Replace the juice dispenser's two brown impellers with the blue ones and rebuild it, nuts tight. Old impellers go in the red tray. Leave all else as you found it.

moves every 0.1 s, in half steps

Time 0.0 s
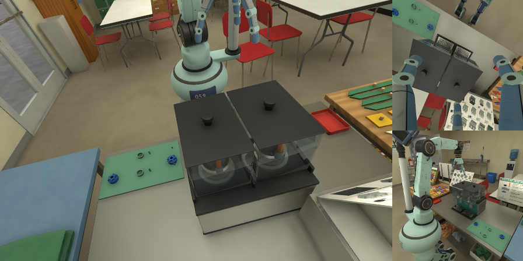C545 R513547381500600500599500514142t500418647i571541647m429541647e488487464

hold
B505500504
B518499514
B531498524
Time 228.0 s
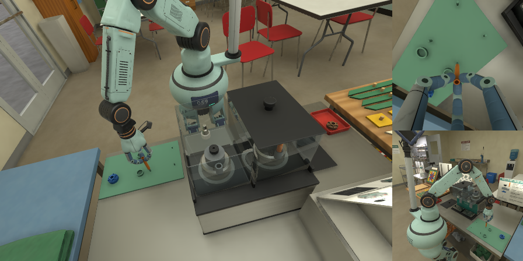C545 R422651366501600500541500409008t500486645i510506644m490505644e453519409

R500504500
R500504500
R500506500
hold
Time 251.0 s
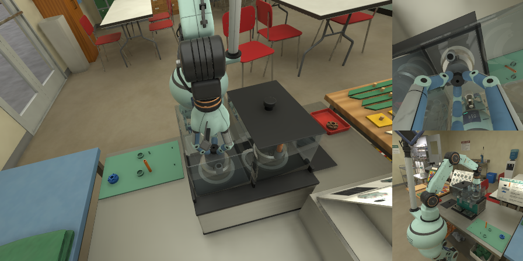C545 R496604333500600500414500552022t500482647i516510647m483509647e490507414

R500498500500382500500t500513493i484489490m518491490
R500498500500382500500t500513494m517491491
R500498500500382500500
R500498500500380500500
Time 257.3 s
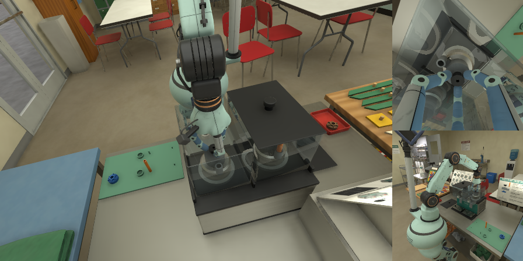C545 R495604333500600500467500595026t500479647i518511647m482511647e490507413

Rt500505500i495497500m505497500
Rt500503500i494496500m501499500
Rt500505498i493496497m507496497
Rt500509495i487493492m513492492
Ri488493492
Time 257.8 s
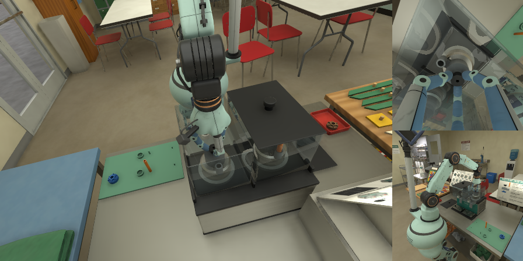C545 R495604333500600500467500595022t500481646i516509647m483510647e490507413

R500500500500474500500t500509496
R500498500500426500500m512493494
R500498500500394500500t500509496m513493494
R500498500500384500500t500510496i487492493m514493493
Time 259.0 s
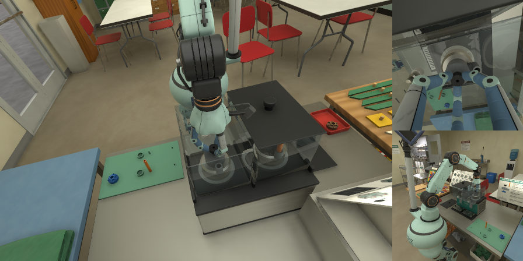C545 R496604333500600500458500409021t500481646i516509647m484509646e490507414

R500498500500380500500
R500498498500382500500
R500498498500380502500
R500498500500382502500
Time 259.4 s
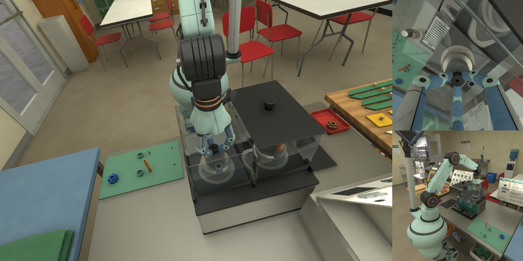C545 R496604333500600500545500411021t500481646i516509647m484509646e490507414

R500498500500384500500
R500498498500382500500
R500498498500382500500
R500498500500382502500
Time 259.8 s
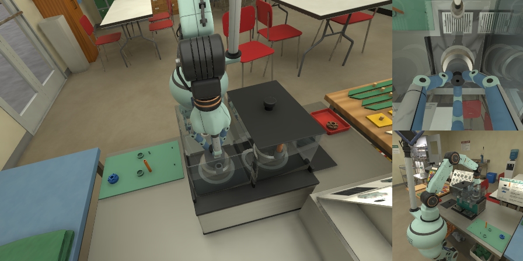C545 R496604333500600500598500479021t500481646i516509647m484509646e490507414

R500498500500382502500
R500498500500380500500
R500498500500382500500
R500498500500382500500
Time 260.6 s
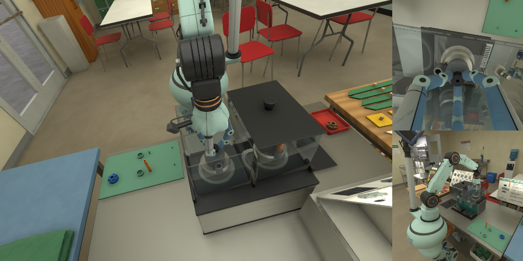C545 R496604333500600500517500599021t500481646i516509647m484509646e490507414

hold
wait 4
R500496500
hold
hold
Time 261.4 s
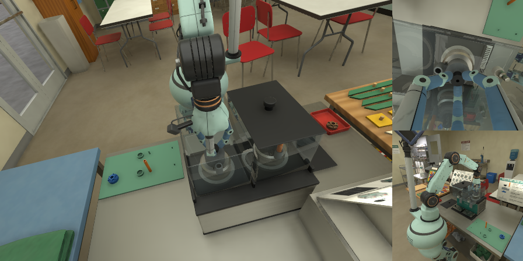C545 R496604333500600500512500599021t500481646i516509647m484510647e490507414

R500496500500504500500t500506497i491495496m509496496
R500496500500514500500t500499500i499500500m500499500
R500498500500550500500t500498500i502501500m498501500
R500498500500588500500t500496500i503502500m497502500
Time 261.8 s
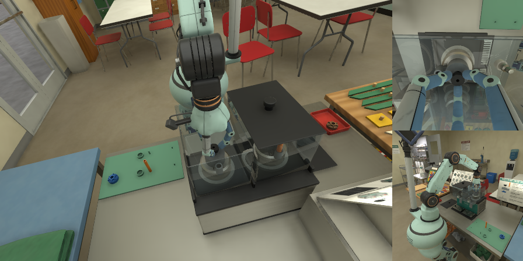C545 R495603333500600500539500592026t500479646i519509647m482511647e490507414

R500498500500608500500t500495500i505504499m495502499
R502500500500614500500t500497500i504504499
R500502500500616500500t500498500i503502500m497501500
R500502500500618500500i501501500
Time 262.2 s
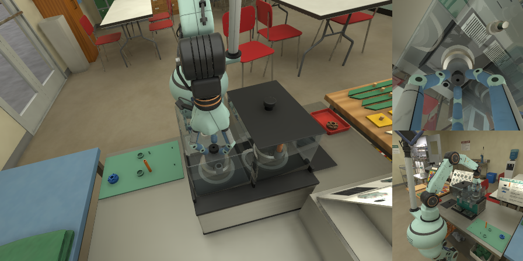C545 R496603333500600500595500530035t500475646i522513647m478513646e490507414

R500500500500618500500
R500500500500616500500
R500500500500618500500
R500500500500616500500
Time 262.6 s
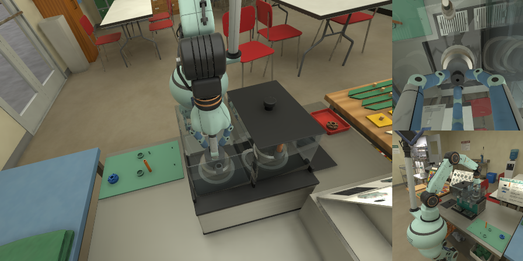C545 R496603333500600500583500445035t500474646i522513647m478513647e490507414

R500500500500616500500
R500500500500616498500
R500500500500616498500
R500500500500614500500
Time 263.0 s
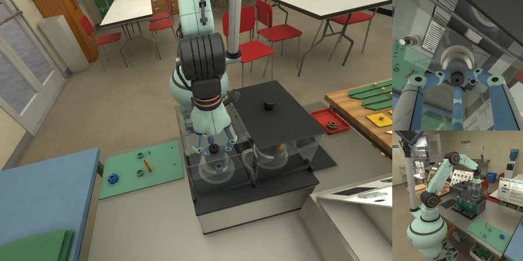C545 R496603333500600500510500400035t500474646i522513647m478513647e490507414

R500500500500616500500
R500500500500616500500
R500500500500616500500
R500500500500610500500
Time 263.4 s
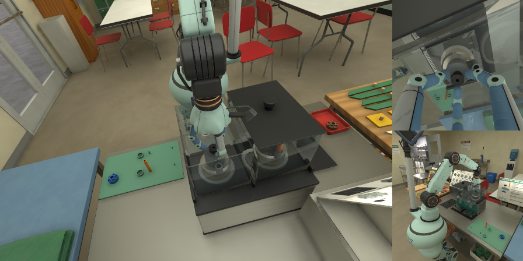C545 R496603333500600500430500429035t500474646i522513647m478513647e490507414

R500500500500568500500
hold
hold
hold
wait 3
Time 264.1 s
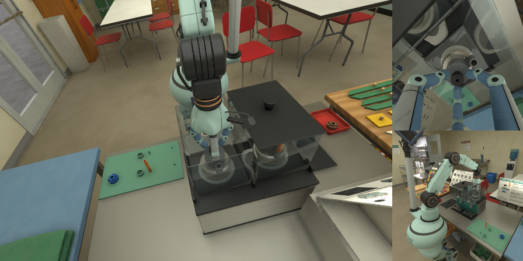C545 R496603333500600500417500444035t500474646i522513647m478513647e490507414

R500502500
hold
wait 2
Rt500505500i496497500m504497500
hold
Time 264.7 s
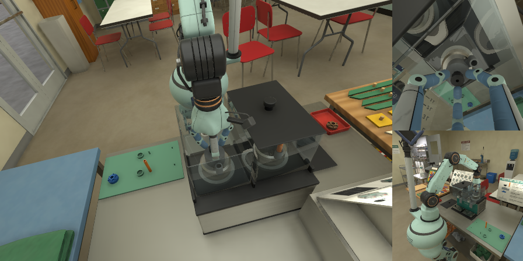C545 R496604333500600500418500443034t500476646i522513647m479512647e490507414

Rt500505500i496497500m505497500
Rt500505500i495497500m505498500
Rt500499500i495498500m505498500
Rt500499500i495497500m500500499
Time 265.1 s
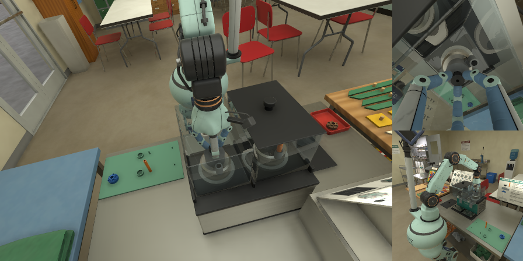C545 R496603333500600500418500443025t500479647i517510647m483510648e490507414

Rt500506498i494497497m507496497
Rt500512496i488494493m513493493
R500500500i488494493
hold
R500498500500474500500t500509496m513493494
R500498500500428500500
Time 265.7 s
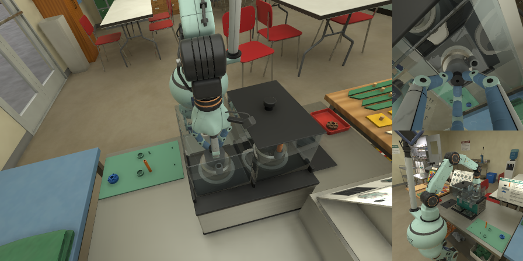C545 R496604333500600500422500437022t500481647i516509647m483509647e490507414

R500500500500396500500
R500498500500386500500t500510496i488493494m514493493
R500498498500382500500t500511495i487492493m516492492
R500500498500382500500t500513494i485491492m518492491
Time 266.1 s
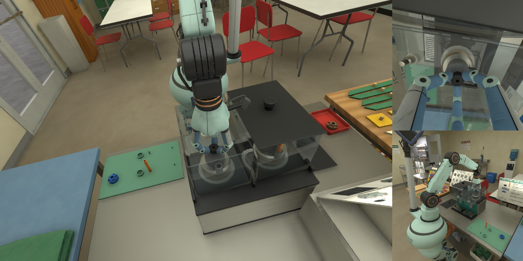C545 R496604333500600500494500400022t500481647i516509646m483509647e490507414

R500498498500384500500i484491491m518492490
R500498498500382500500
R500498498500384500500
R500498498500382500500
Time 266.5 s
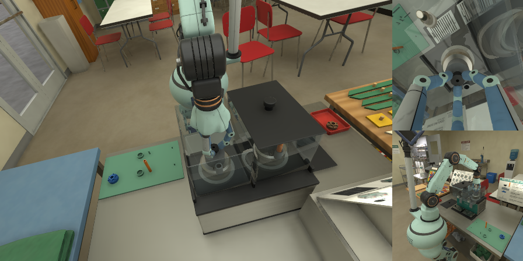C545 R496604333500600500574500432021t500481647i516508646m484509646e490507414

R500498498500384500500
R500498498500384500500
R500500500500382500500i484493492m516490491
R500500500500384500500
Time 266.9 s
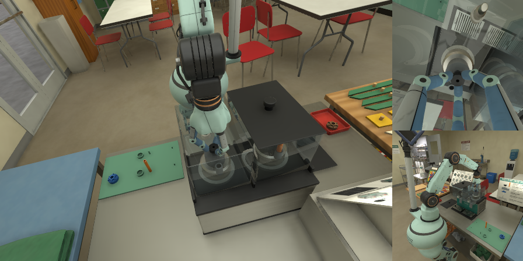C545 R496603333500600500599500515021t500481646i517507646m485510646e490507414

R500500500500384500500t500513494i483494491
R500500500500384500500
R500500500500382500500
R500500500500382500500
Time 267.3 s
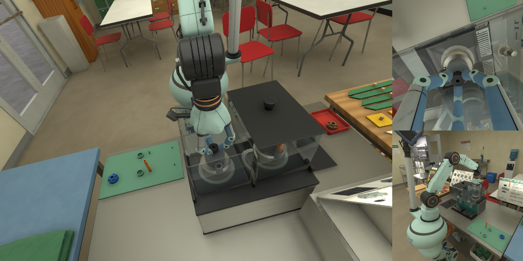C545 R496603333500600500551500586021t500481646i516508646m485510646e490507414

R500500500500412500500
R500500500500456500500i482494491
hold
Rt500511495i485496493m513491493
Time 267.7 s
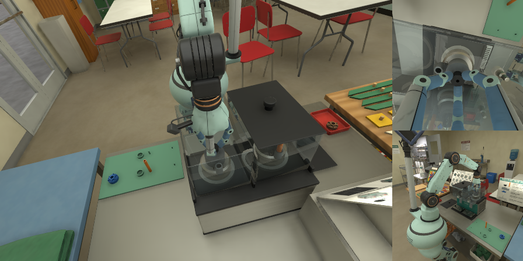C545 R496603333500600500512500599021t500481646i516509646m484510646e490507414

Rt500509496i488497495m511492494
R500498500m512492494
R500494500m513493494
R500492500
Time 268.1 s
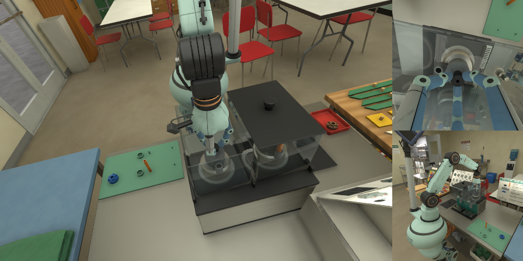C545 R495603333500600500512500599022t500481646i515510646m483509647e490507414

R500492500
R500492500
R500490500
R500492500
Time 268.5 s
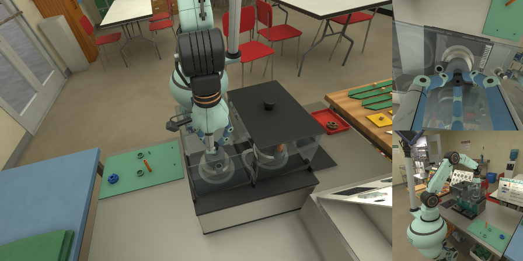C545 R496601333500600500513500599022t500481646i515510646m483510647e490507414

hold
Ri489495495m514493493
hold
hold
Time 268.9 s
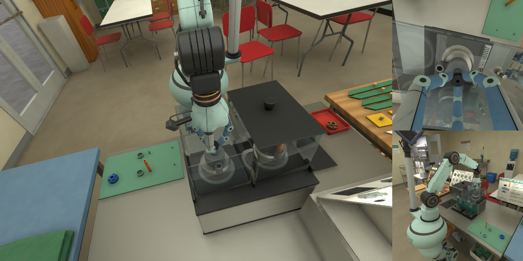C545 R496600333500600500513500599022t500481646i515510646m483510647e490506414

R500474500500518500500
R496446501500538500500
R484422501500550500500
R468416502500556500500t500510496i487494494m516493492
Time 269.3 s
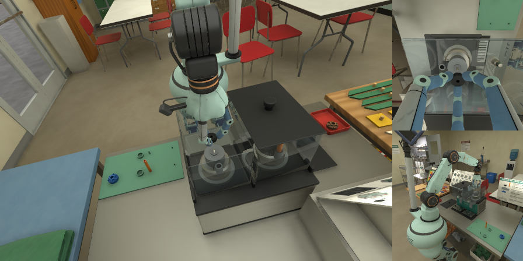C545 R494590333500600500536500593022t500481646i516510647m483510647e489504417

R444438503500560500500t500511495i486493493m518492491
R421470501500560500500t500513494i484492492m519491490
R398488499500558500500t500512494m519490489
R384498502502560500500
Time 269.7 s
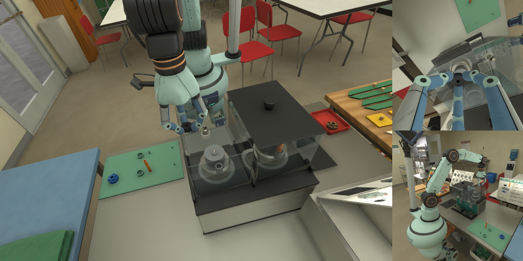C545 R480581333500600499570500572021t500482646i516509647m484511647e483502420

R391516503502560502500m518490490
R405536502500560502500t500510495i485494492m516490491
R421566501500560502500t500511495i483494491m517489490
R433594499500560502500t500510495i484495492m516490491
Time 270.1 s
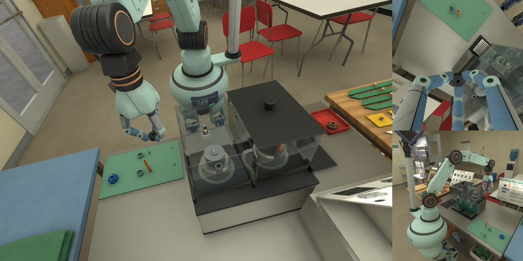C545 R456589334500600500596499528021t500482646i516509646m484511646e475505416

R445610499498560500500t500512495i483494492m517490490
R455614501498560500500m518490490
R462616501500560502500
R465620499500560502500
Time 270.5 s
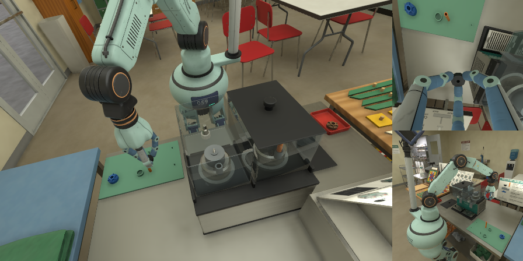C545 R445614334500600500598500482021t500482646i516510647m484511647e469513409

R467620498498560500500
R469622500498560500500
R472618501498558500500
R471618499498560500500
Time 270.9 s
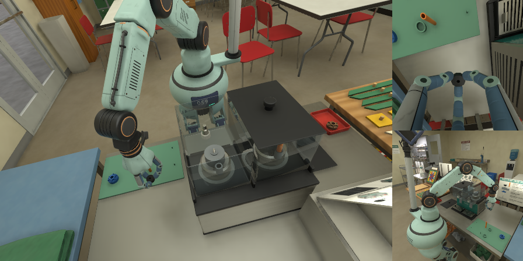C545 R438641334500600500580500440021t500483646i516510647m484511647e463526400

R471616499500560500500
R476616501500558502500
R484598499498548502500
R492574500498534500500
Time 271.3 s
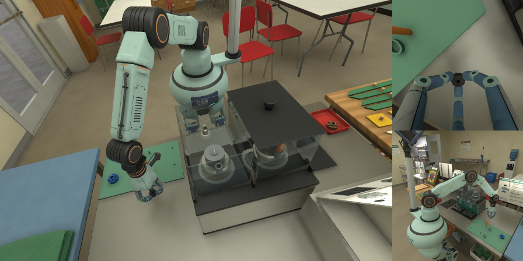C545 R433665334500600501549501413021t500483646i516510647m484511647e458542392

R496546501498518500500
R498528500t501509495i485496493m515490491
R500514500t501507497i487498495m513492493
hold
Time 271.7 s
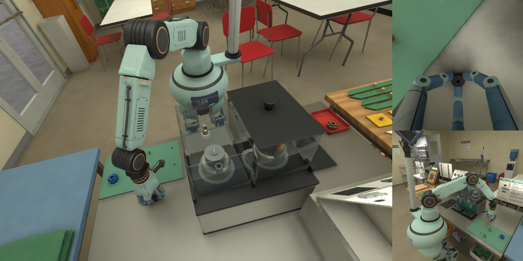C545 R432672334500600500541500409022t500482646i516511647m484511647e457547391

Ri488497495m515492493
Ri488496495
hold
R500502500
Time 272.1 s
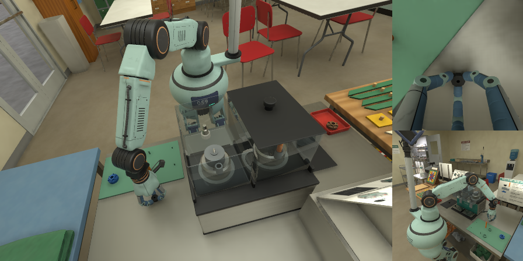C545 R432672334500600500541500409022t500482646i515511647m483511647e457547391

R500506500t501509496i487495494m516492492
R500510500
R500500500t501511495i484494493m519491490
hold
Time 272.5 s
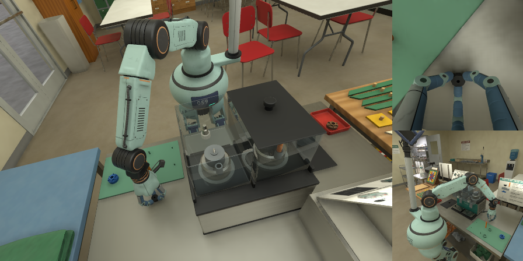C545 R432672334500600500542500409021t500482646i516511647m484511646e457547391

Rm518491490
Ri484493492
hold
hold
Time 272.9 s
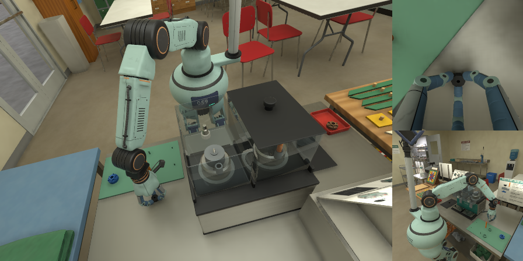C545 R432672334500600500542500409021t500482646i516511647m484511646e457547391

Rt500506497i491496496m510495495
R500502500t500501500i499500500m501499500
Rt500498500i502501500m498501500
R500496500t500496500i503502500m497502500
R500476500t500491500i508505500m493504500
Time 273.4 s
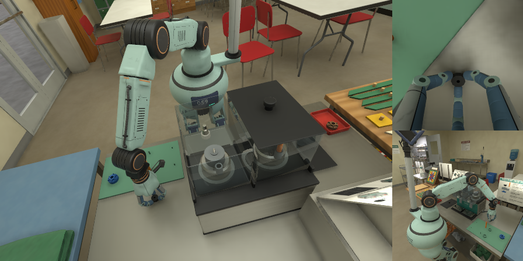C545 R432672334500600500542500409026t500480646i518512647m481512647e457547391

R502450500t500479500i518510499m482510499
R508422500t500479501i519510500m481510500
R515402501t500485500m487507500
R524386499t500494500
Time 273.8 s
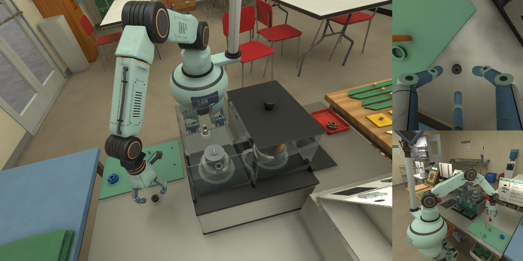C545 R434659334500600499541499409065t500459647i534521647m465521647e460535395

R531378500m498500500
R533376500i501500500m499500500
R533378500
R533378500
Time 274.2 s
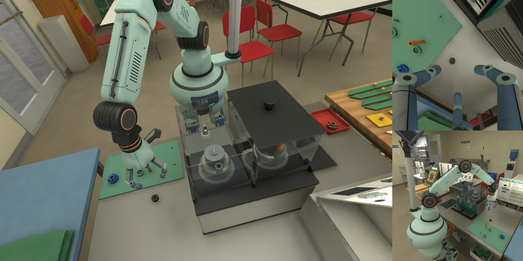C545 R441629334500600499542499409072t500456647i538522647m462522647e466519404

R535376499
R535376499
R535376499
R537382501
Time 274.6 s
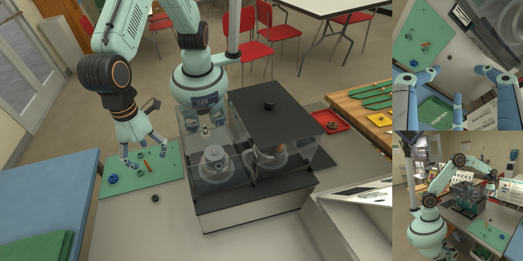C545 R448602334500600499542499409073t500456647i538522647m462522647e472508413

R547390499
R571414498
R595444498
R613472496
